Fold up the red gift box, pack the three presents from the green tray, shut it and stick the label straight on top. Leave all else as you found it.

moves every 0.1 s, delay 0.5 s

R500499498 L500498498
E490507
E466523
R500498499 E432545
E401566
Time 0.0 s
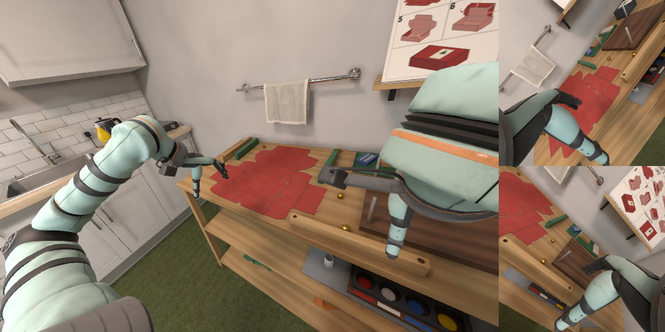C531 R544558292500600500569500573081t513490603i518589604m503590605e577496220 L461564342500600500431500427081t513510603i518411604m503410605e385555299 E545520

E381579
E378581
E392572
E422552
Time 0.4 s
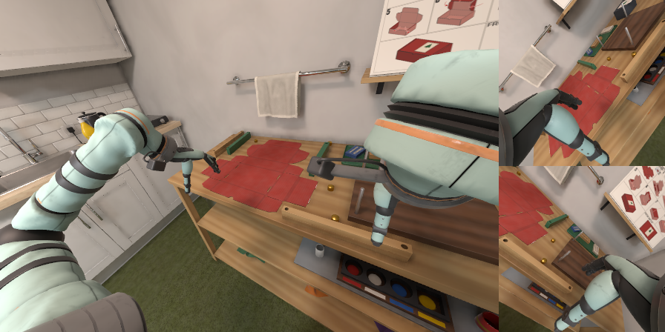C534 R539557295500600500563500578081t513490603i518589604m503590605e578495226 L452562338500600500437500422081t513510603i518411604m503410605e380554290 E540523

hold
hold
hold
hold
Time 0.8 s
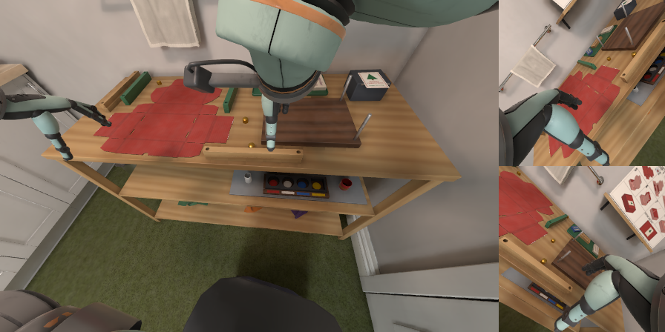C559 R499548310500600500513500599081t513490603i518589604m503590605e567487271 L402554302500600500486500401081t513510603i518411604m503410605e365545224 E509544

hold
hold
hold
R501497498 L501496499
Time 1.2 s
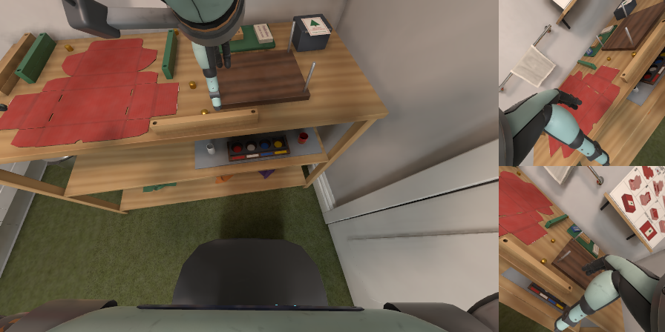C565 R487547311500600500499500600081t513490603i518589604m503590605e561485281 L393552289500600500501500400081t513510603i518411604m503410605e367544207 E500550

R501491498e499493497 L501491498e500490498
R501483497501500500500e499485494 L501484497501500500500e500481495
R501477496e498479492 L501477496e500474494
R502474497e499478492 L501473497e499471497
R502475499e499478493 L501474499e499471499
R501477500e498479494 L501477500e499472498
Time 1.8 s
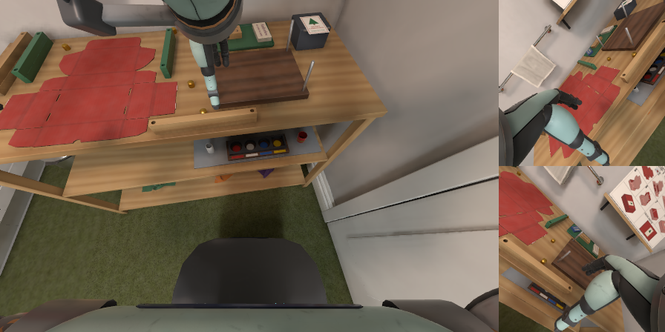C565 R487546311500600500499500600081t513490603i518589604m503590605e561485281 L392552289500600500501500400081t513510603i518411604m503410605e367544206 E500550

R501479500e498479494 L501479500e500474497
R501480500e498480494 L501480499e500475497
R501481499e498482495 L501480499e500476497
R501483499e498483496 L501482499e500478498
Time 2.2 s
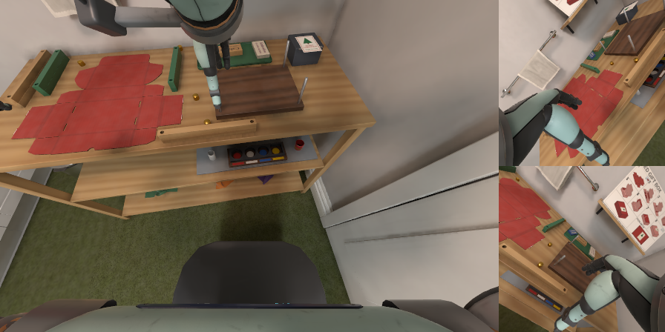C562 R487546316500600501499499600081t513490603i518589604m503590605e560486283 L392552294500600501501501400081t513510603i518411604m503410605e367544210 E500550

R501482499e498483496 L502482499e499479498
R501481499e498482496 L502480500e500478499
R501481500e498482496 L501480500e500477499
R502481500e498482496 L501480499e500478499
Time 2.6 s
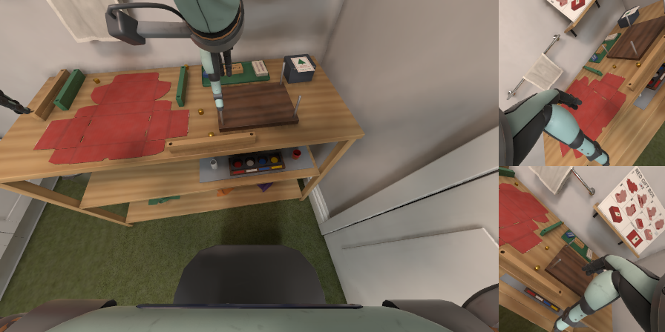C559 R487548322500600500499500600081t513490603i518589604m503590605e560488286 L392554300500600501501501400081t513510603i518411604m503410605e367543215 E500550

R502482500e498482497 L501481499e500478499
R501484500e497482498 L501483500e500478499
R501490500e497486499 L501489500e500482499
R501496500 L501495500500500500500e500493501
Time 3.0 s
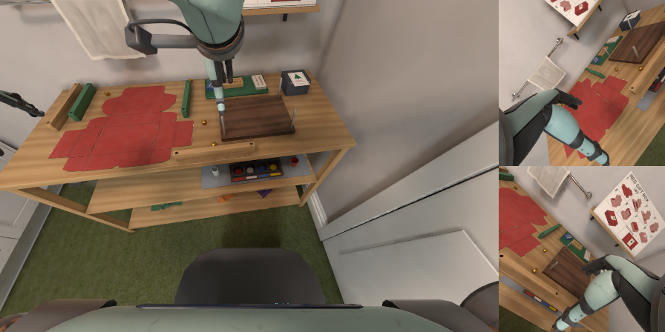C557 R487550326500600500499500600081t513490603i518589604m503590605e559490288 L392556305500600501501501400081t513510603i518411604m503410605e366543219 E500550

hold
hold
hold
hold
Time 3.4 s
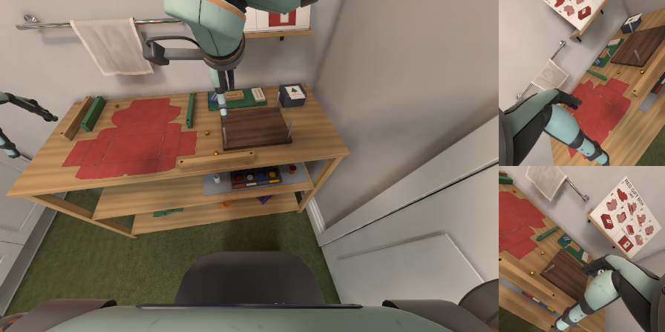C555 R487553332500600500499500600081t513490603i518589604m503590605e558492292 L392559310500600501501501400081t513510603i518411604m503410605e366543223 E500550

hold
L500500498500499500500
L495506499500498499500e499510499
R501498499499500500500 L490514500500496498500e499520501
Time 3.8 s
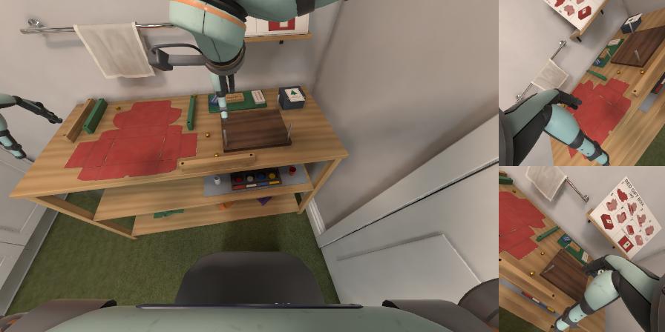C555 R487555332500600500499500600081t513490603i518589604m503590605e558491292 L392560311500600500501500400081t513510603i518411604m503410605e366542223 E500550

Re498501501 L487523502499495496500e499531502
L490533505499495494500e501541506
L499543510498496494500e504550513
L513550517497499493500e509556523
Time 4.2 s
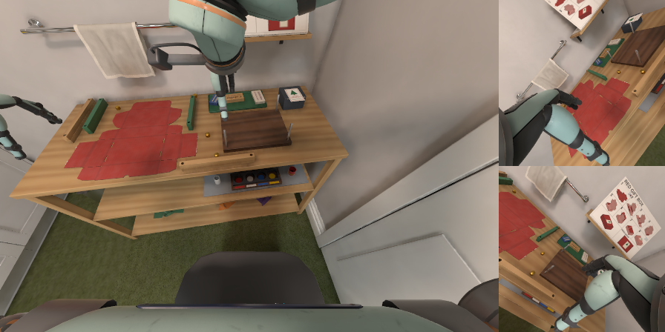C555 R487554332500600500499500600081t513490603i518589604m503590605e558491292 L391561311500600500502500400081t513510603i518411604m503410605e366542223 E500550

L532552526497503492500e516560536
L554550533497508493500e523559547
L575543538498513496500e532552557
L591531537500517499500e540542564
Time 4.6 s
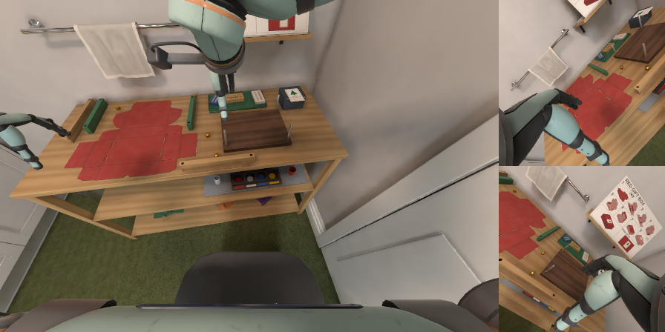C555 R487554332500600499499501600081t513490603i518589604m503590605e558491292 L387574313508600499509498400081t513510603i518411604m503410605e366556224 E500550

L603517532502520501500e546531566
L606505524504522503500e550520564
L601496514507521505500e550509557
L589491505508519507500e546502548
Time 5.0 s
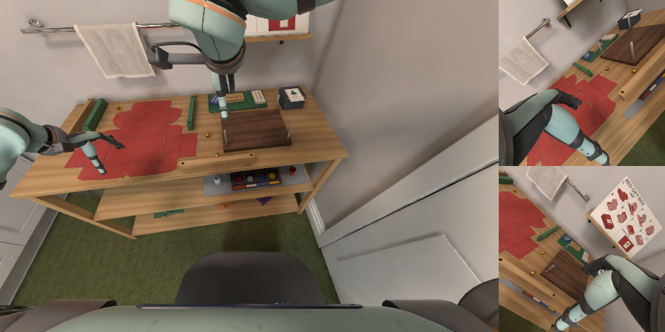C555 R487554332500600500499500600081t513490603i518589604m503590605e559491292 L404597325518598492501492400081t513510603i518411604m503410605e373580239 E500550

L572489499508516506500
L553489496507513505500
L532492496505508503500
L514496497
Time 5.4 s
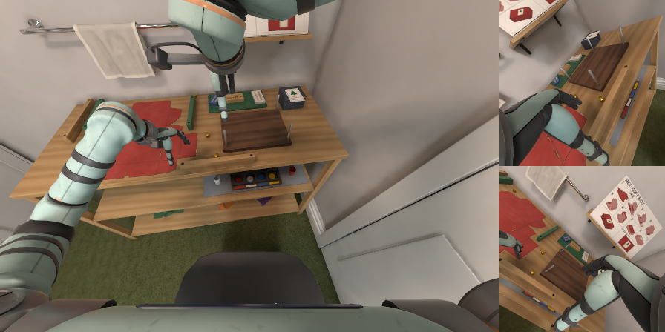C555 R487554332500600499499501600081t513490603i518589604m503590605e558491291 L453605339509599491467495406081t513510603i518411604m503410605e396595274 E500550

hold
hold
hold
hold
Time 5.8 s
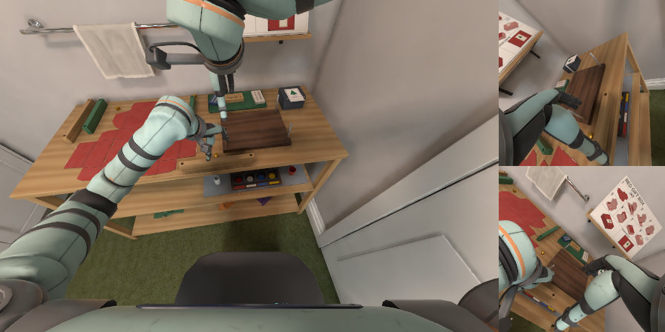C555 R486554332500600499499501600081t513490603i518589604m503590605e557491291 L475601340500600499451499413081t513510603i518411604m503410605e408593285 E500550

hold
L501498499
L501497498
R501499499
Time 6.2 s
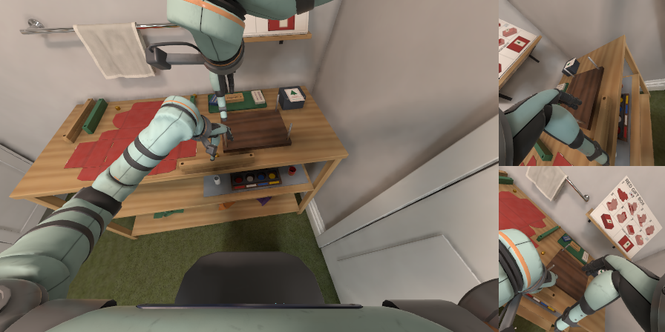C555 R486554332500600499499501600081t513490603i518589604m503590605e558491291 L477601339500600500450500413081t513510603i518411604m503410605e410593287 E500550

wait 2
L501498499
R501499499500501501500
R501500500499502503500
R501502501497505505500
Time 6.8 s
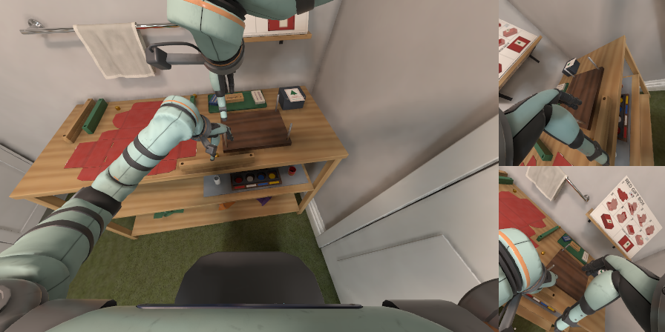C555 R487554332500600499499501600081t513490603i518589604m503590605e558491291 L477601339500600500450500413081t513510603i518411604m503410605e410593287 E500550

R501505503495508508500
R501508505493512512500
R502511508492516514500e511521516
R503514510490519516500
R505516512487523519500
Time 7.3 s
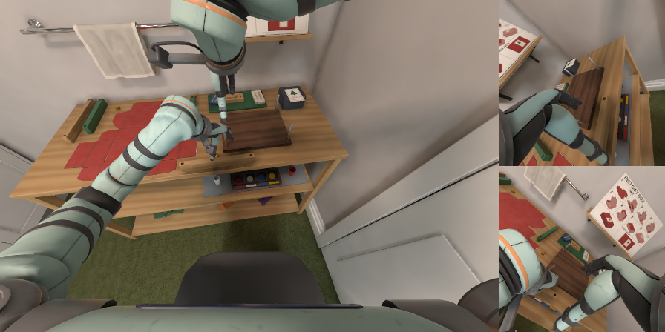C555 R486555332496600497503503600081t513490603i518589604m503590605e559492293 L477600339500600500450500413081t513510603i518411604m503410605e410593287 E500550

R508519515485528521500e520534518
R512522517482532522500e523540518
R516525519480536522500e525543515
R519529519477539523500e527547512
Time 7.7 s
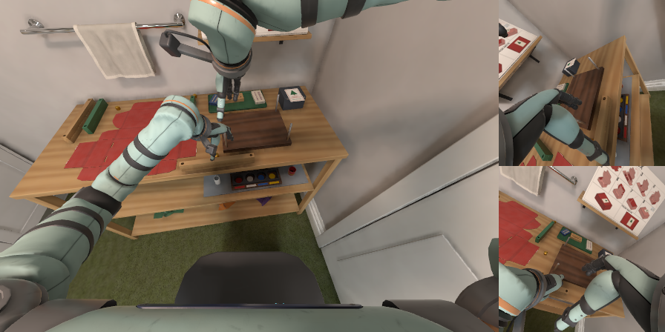C555 R486560335478597489520516597081t513490603i518589604m503590605e562498297 L477600339500600500450500413081t513510603i518411604m503410605e410593287 E500550

R519531517473542524500e529552508
R517530513468543526500e528555504
R513526508464543530500
R507516504459542536500
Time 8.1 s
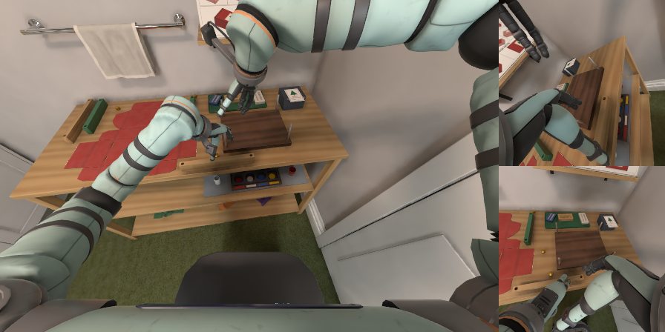C555 R488569343443580484549549572081t513490603i518589604m503590605e570512304 L477601339500600500450500413081t513510603i518411604m503410605e410593287 E500550

R502500503453541543500e526561487
R501482508451539548500e522556483
R500466514452534549500e514548484
R497454517455527549500e504539488
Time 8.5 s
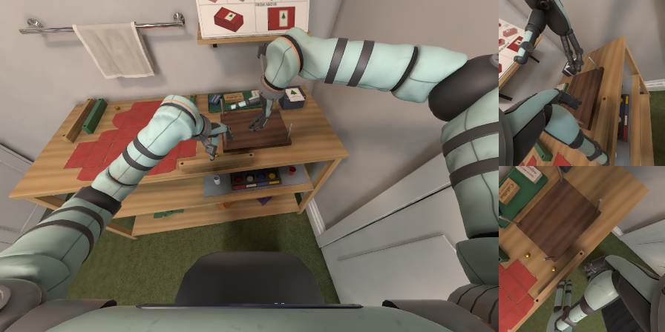C555 R495581350413548503548587505081t513490603i518589604m503590605e582534308 L477600339500600500450500413081t513510603i518411604m503410605e410593287 E500550

R495447518458521547500e495531493
R495446520460517544500e489525497
R496450521460514542500e484521501
R497459521458510539500e481519502
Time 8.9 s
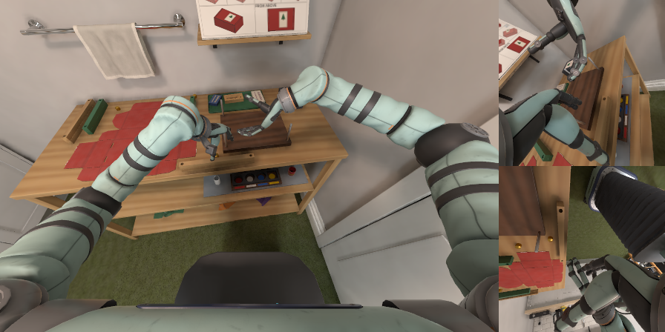C555 R495575356412499547462560430081t513490603i518589604m503590605e595563301 L477601339500600500450500413081t513510603i518411604m503410605e409593287 E500550

R499470521455507536500e480517502
R498482519453503533500e479516502
R495494514452499530500e479516501
R490503508451496527500e479515500
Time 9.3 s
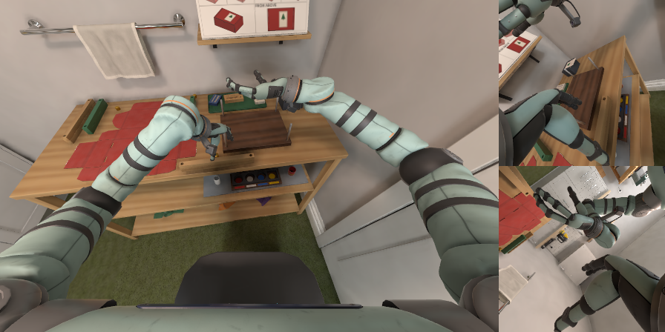C555 R495556366433488573429483432081t513490603i518589604m503590605e594572299 L477601339500600500450500413081t513510603i518411604m503410605e410593287 E500550

R485509500452492523500e479514500
R481511492453488521500e480513500
R478511484455483518500e481512499
R477509476458481516500e484510499
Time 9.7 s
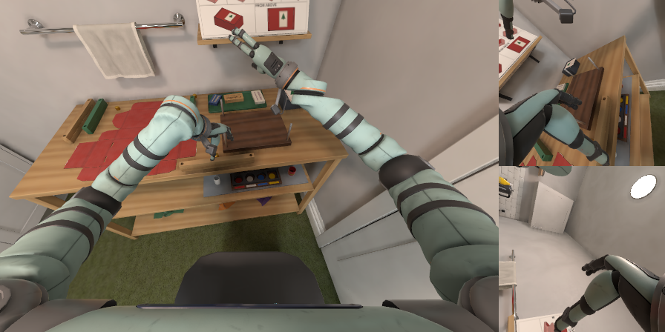C555 R495547377439517577456411484081t513490603i518589604m503590605e585580300 L477600339500600500450500413081t513510603i518411604m503410605e410593287 E500550

R481509470462480512500e488509497
R491514467467480505500e494510495
R508522468476482496500e505510491
R527534476489488486500e516511488
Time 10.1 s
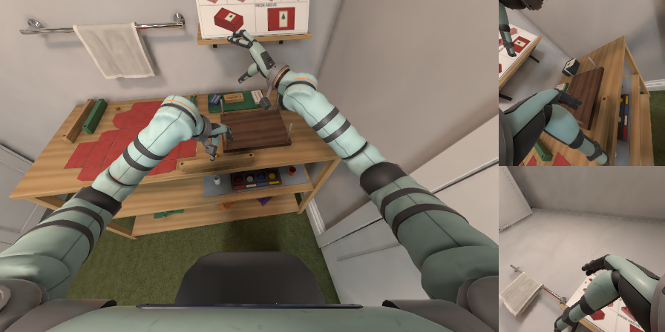C555 R489553375422539548481411541081t513490603i518589604m503590605e578585300 L477600339500600500450500413081t513510603i518411604m503410605e410593287 E500550

R544543486500494476500e524509486
R556550494507499469500e530507484
R563551499511502466500e532503483
R565547501511502465500e531501483
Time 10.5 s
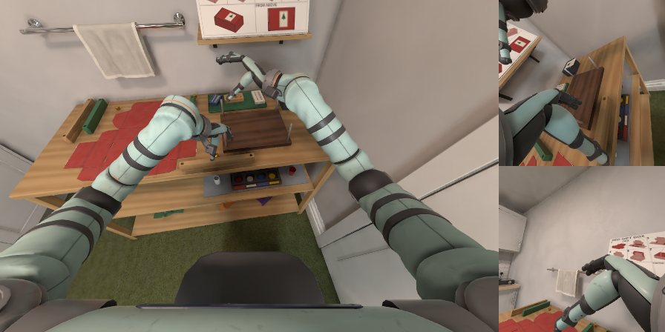C555 R483559361410543500472441576081t513490603i518589604m503590605e574590298 L477600339500600500450500413081t513510603i518411604m503410605e410593287 E500550

R564540500510502466500e528499485
R559532499508502470500e524498486
R551523499506502474500e520496489
R541516499504501479500e515496492
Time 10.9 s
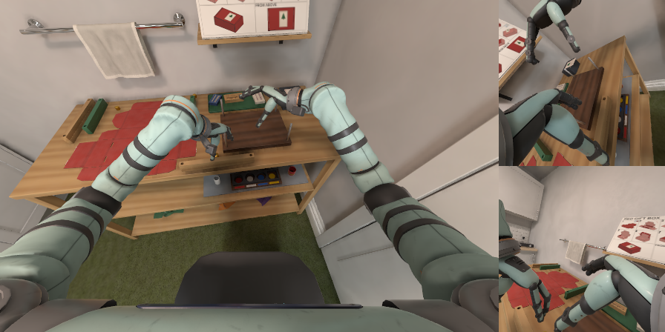C555 R503580356431572496449456574081t513490603i518589604m503590605e583594291 L477600339500600500450500413081t513510603i518411604m503410605e410593287 E500550

R528510498503500486500e510497495
R515504498501500492500e505498498
Re501498500
hold
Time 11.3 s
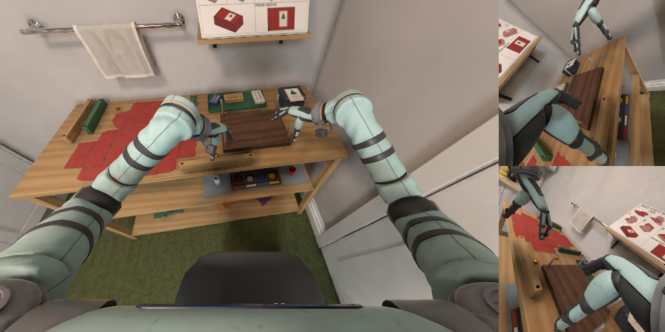C555 R531598357470595509434473570081t513490603i518589604m503590605e595595284 L477600339500600500450500413081t513510603i518411604m503410605e410593287 E500550

hold
hold
hold
hold
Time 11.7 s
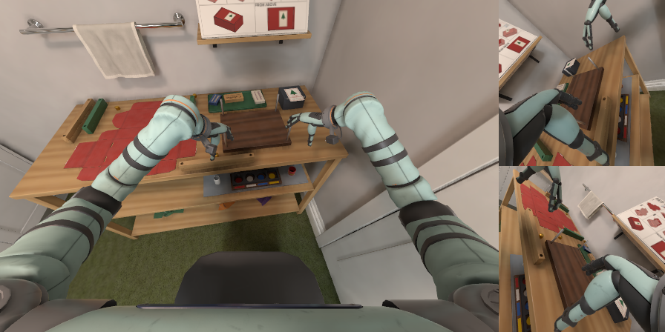C555 R542602356487598512431483570081t513490603i518589604m503590605e600594280 L477600339500600500450500413081t513510603i518411604m503410605e410593287 E500550

R500497499
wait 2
R499498498
B501502500
B503508502
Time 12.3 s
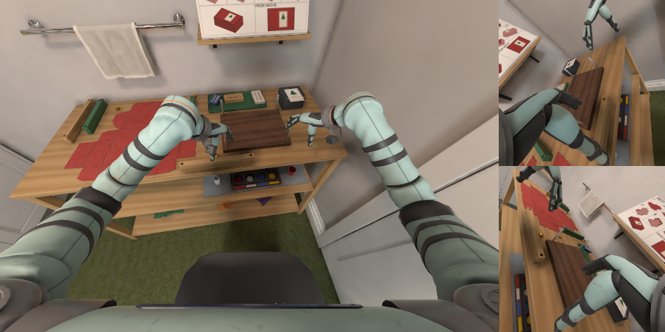C555 R542602356487599512431483570081t513490603i518589604m503590605e600594281 L477601339500600500450500413081t513510603i518411604m503410605e410593287 E500550

B506516503
B510525504
B513532506
B515539508
B517546509
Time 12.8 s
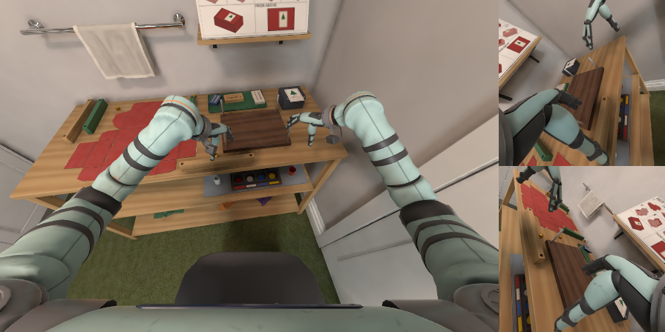C555 R542602356487598512431483570081t513490603i518589604m503590605e600594281 L477600339500600500450500413081t513510603i518411604m503410605e409593287 E500550

L499498498500501500500 B519551510
B521555510
B523560511
B524563512
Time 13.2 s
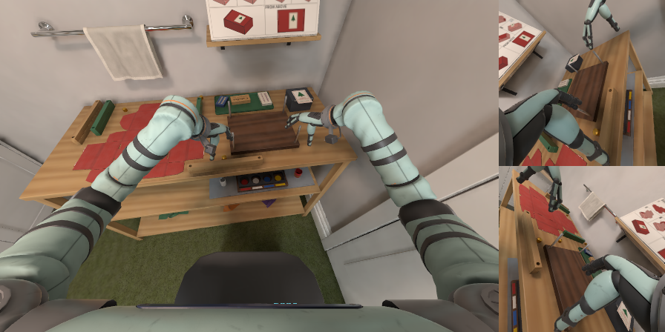C555 R541602357487598512431483570081t513490603i518589604m503590605e599594282 L476600340500600500450500413081t513510603i518411604m503410605e408593287 E500550

B524564512
B524564512
B524564512
B524563512
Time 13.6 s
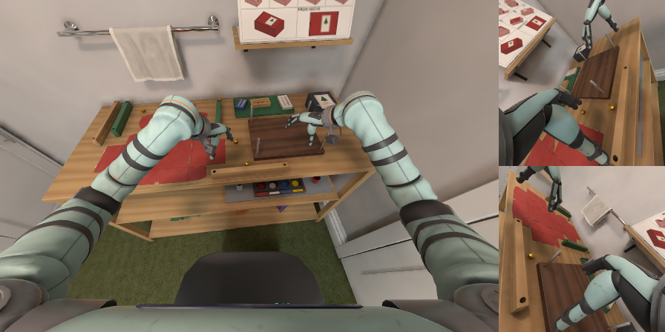C555 R542602356487598512431483570081t513490603i518589604m503590605e600594281 L477600339500600500449500414081t513510603i518411604m503410605e409593287 E500550

B523560512
B522557511
B520553510
B518547509
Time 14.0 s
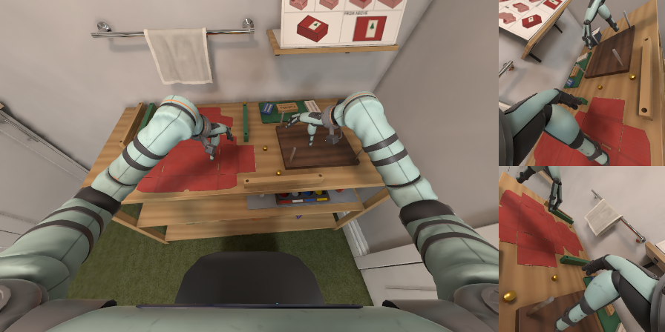C555 R542602356488599512431483570081t513490603i518589604m503590605e601594280 L477601339500600500449500414081t513510603i518411604m503410605e410593286 E500550

R502498498501500500500 B515540508
B513534506
B510527505
B507519504
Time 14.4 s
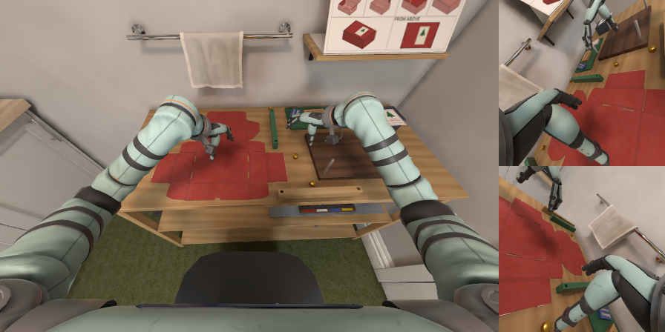C555 R542602356488599512431483570081t513490603i518589604m503590605e601594280 L477601339500600500449500414081t513510603i518411604m503410605e410593287 E500550

B504510502
hold
hold
hold
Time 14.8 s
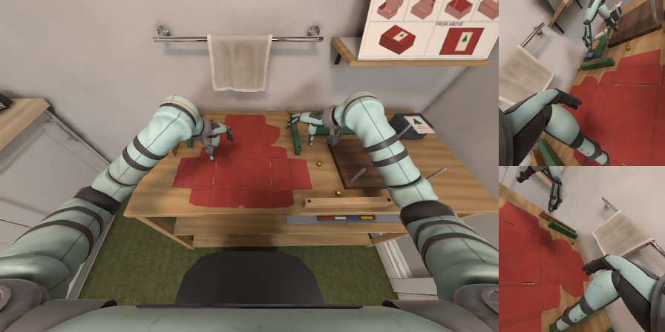C555 R542602356488599512431483570081t513490603i518589604m503590605e602594280 L478601339500600500449500414081t513510603i518411604m503410605e411593286 E500550

hold
hold
hold
Rm500497500
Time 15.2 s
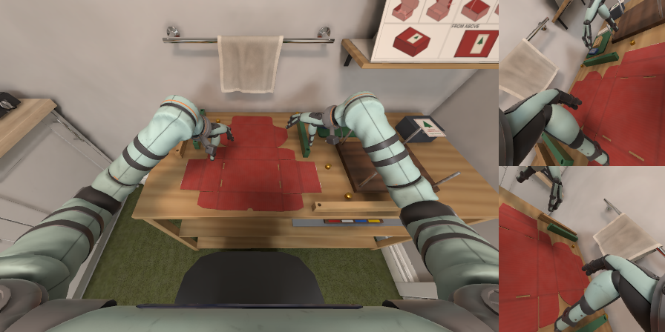C555 R543602356488599512431483570081t513490603i518589604m503590605e602594280 L478601339500600500449500414081t513510603i518411604m503410605e411593286 E500550

Ri498500500m500480498
Ri496500500m500457483
Ri495500500m501452463
Rm502468462
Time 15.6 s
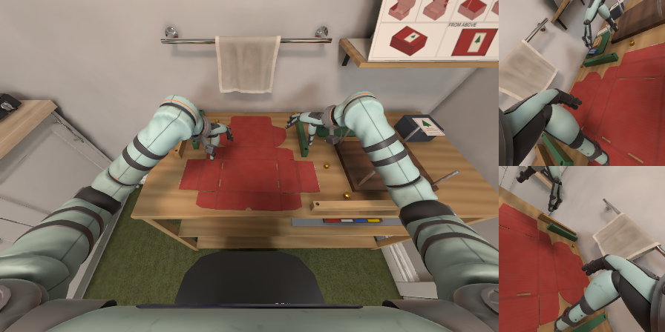C555 R542602356488598512431482570081t513490603i518589604m503590605e600594281 L477600339500600500449500414081t513510603i518411604m503410605e409593287 E500550

Rm502487475
hold
Rm500499495
hold
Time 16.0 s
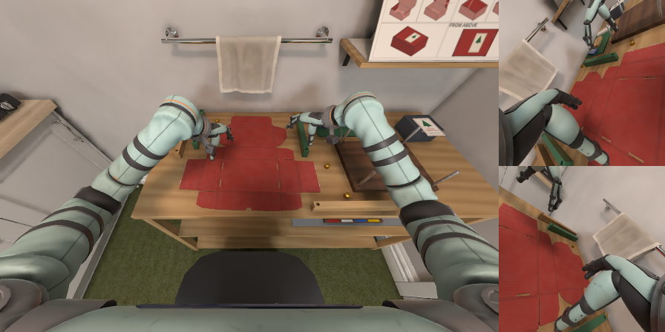C555 R542602356488598512431482570072t513490603i515589604m503559598e600594281 L477600339500600500449500414081t513510603i518411604m503410605e409593287 E500550

Lm500503500
Li498500500m500520498
Li496500500m500543483
Li495500500m501548463
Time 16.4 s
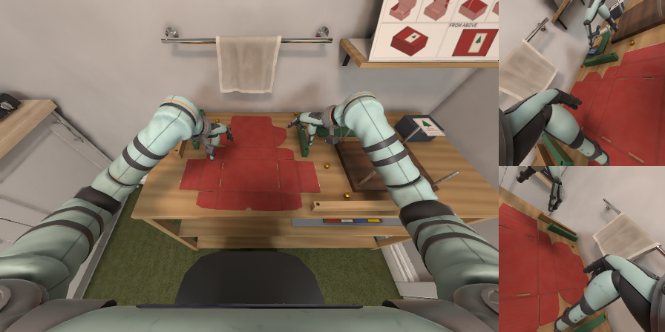C555 R542602356488598512431483570060t513490603i513587604m505537566e601594281 L477600339500600500449500414081t513510603i518411604m503410605e410593287 E500550

Lm502532462
Lm502513475
hold
Lm500501495
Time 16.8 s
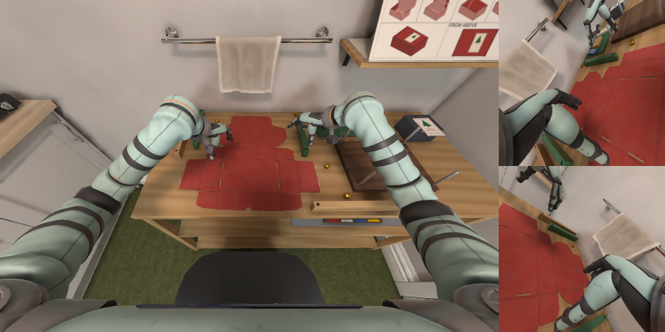C555 R542602356488598512431482570060t513490603i513587604m505537563e600594281 L477600339500600500449500414081t513510603i518411604m503415605e409593287 E500550

R500500499t500501501i500498501 L500500499
R502513504t500507501i500493500 L505515500
R504529510499501499500t500510499i500488494 L512535501
R505537513t500512494i500488490 L516546502
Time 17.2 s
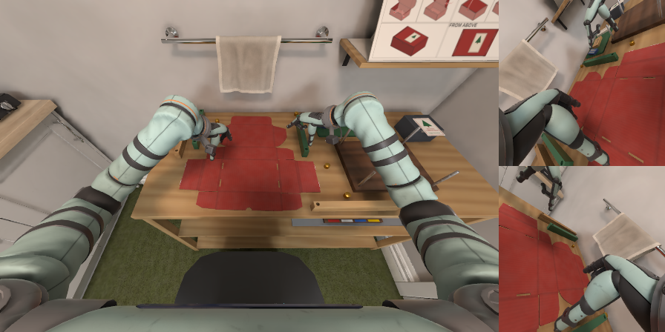C555 R542602356488598512431482570060t513490603i513587604m505537563e601594281 L477600339500600500449500414060t513510603i513412604m505462567e409593287 E500550

R505539514500502499500i500489487 L517548503
R506540514500502499500i500492491 L517547502
R505539514499501499500t497500492i500497495 L516547501
R505538514499501499500i500498498 L513542501
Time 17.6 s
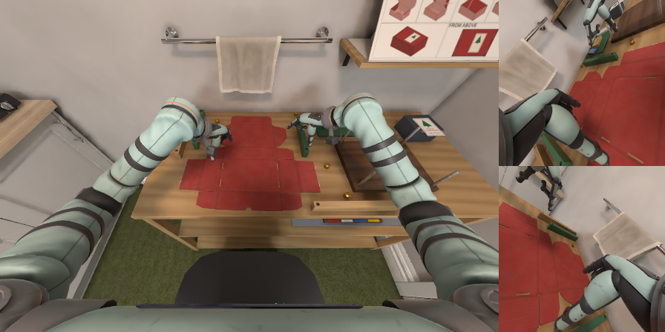C555 R542605357488598512431483570058t513491604i513585605m505537563e600595280 L478604339500600500449500414060t513510603i513413604m505463563e410595286 E500550

R505538513500502499500t499500488 L510536501
R503525508t499501493 L506527500
R501508502t500503495i500499500 L503518500
Rt500503496 L501510499
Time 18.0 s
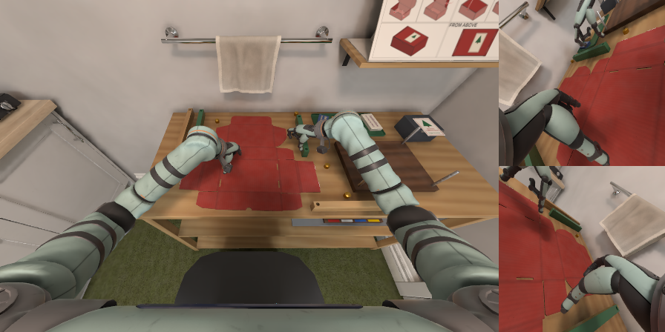C555 R545622364489599511432484572032t514508605i513569593m505537563e595600279 L485625341500600499449499414060t513510603i513413604m505463563e417604280 E500550

Rt500501500i500499500
R500499500500500499500t500507500i501493499m500500498
Rt500502500i500499500m500499500 Li501498499
Ri500501500
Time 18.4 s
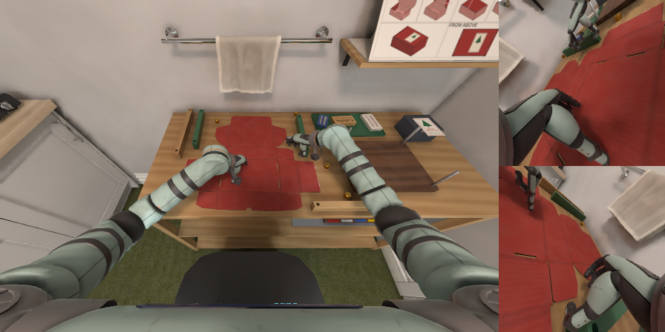C555 R547638369490599510433486573032t513508594i513567591m505537563e590602280 L490641342500600500449499414060t513510603i513413604m505463563e421608276 E500550

R499506500499500499500m500500501
R500516500498500498500e490503502 Li502497499
R499517500497500498500e490503503 Lt502499500
R498513500498500498500
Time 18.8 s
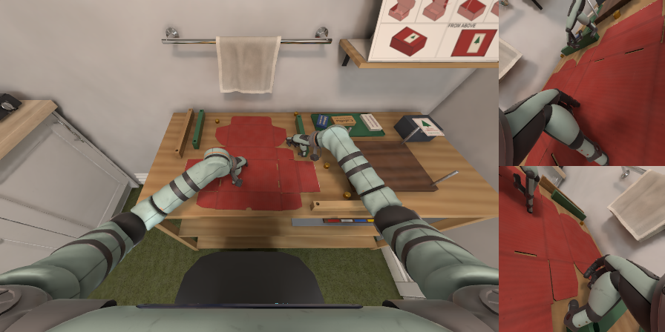C555 R547638370491599510433486573026t513512592i514563591m505537562e589602281 L490643342500600500449500414061t512511603i512412604m505463563e421609276 E500550

R497507500
R496502500 Lt502498501
R494502499
R493502500t501500500 Li502497499
